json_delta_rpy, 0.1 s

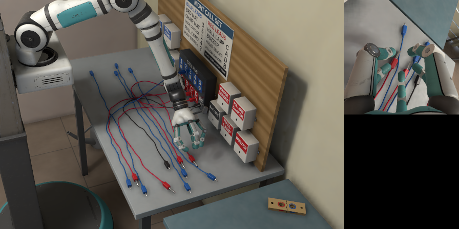R 543 -368 70, 3 -71 -71, -96 17 -22, 50, tips 0 -33 147, 32 -10 147, 19 27 147, -20 27 147, -31 -10 147. Base. Camera -97 -1507 1201, 35 72 -60, 92 -40 5

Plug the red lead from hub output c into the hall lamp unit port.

{"arm": {"position": {"x": 0.3, "y": -1.0, "z": -10.3}, "rotation": {"roll": 0.2, "pitch": -0.1, "yaw": -0.1}}}
